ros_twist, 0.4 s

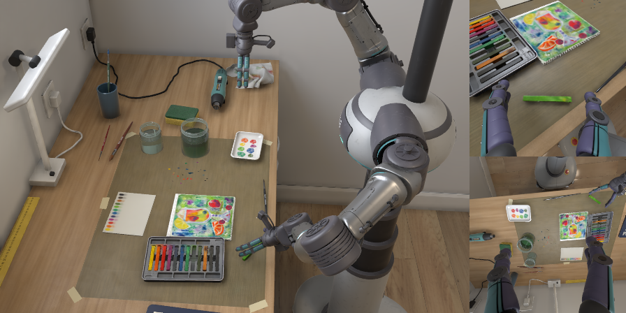R 357 -105 1114, 0 0 -100, 0 100 0, 83, tips 0 -50 96, 8 49 97, -8 49 97. L 314 137 791, 60 -39 -70, -60 -80 -7, 83, tips 0 50 96, 8 -49 97, -8 -49 97. Camera 302 1036 1831, 5 -76 -65, -100 -7 0

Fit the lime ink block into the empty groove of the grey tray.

right_twist: {linear: {x: 0.000, y: 0.000, z: 0.000}, angular: {x: 0.00, y: 0.00, z: 0.00}}
right_gripper: {position: 0.083}
right_thumb: {thumb_x: 0.000, thumb_y: 0.000, thumb_z: 0.000}
right_index: {index_x: 0.000, index_y: 0.000, index_z: 0.000}
right_middle: {middle_x: 0.000, middle_y: 0.000, middle_z: 0.000}
left_twist: {linear: {x: 0.003, y: -0.001, z: -0.050}, angular: {x: 0.00, y: -0.02, z: -0.05}}
left_gripper: {position: 0.083}
left_thumb: {thumb_x: 0.000, thumb_y: 0.000, thumb_z: 0.000}
left_index: {index_x: 0.000, index_y: 0.000, index_z: 0.000}
left_middle: {middle_x: 0.000, middle_y: 0.000, middle_z: 0.000}
